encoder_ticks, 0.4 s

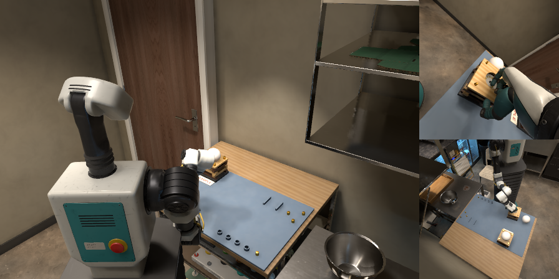R joints 21 -3 101 28 -99 -46, 491 -126 93, -1 0 -100, 55 83 0, 22, tips 17 21 107, 16 73 108, 7 43 73, -10 41 62, -22 39 57. Torso joints 443. Base. Camera -640 -304 983, 87 5 -48, 3 -100 -5
2290,2016,3201,2365,920,1529,22,17,21,107,16,73,108,7,43,73,-10,41,62,-22,39,57,443,0,0,2048

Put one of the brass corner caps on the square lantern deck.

2317,2014,3238,2369,864,1560,22,16,21,107,16,73,108,7,44,74,-10,41,65,-21,39,60,443,0,0,2048
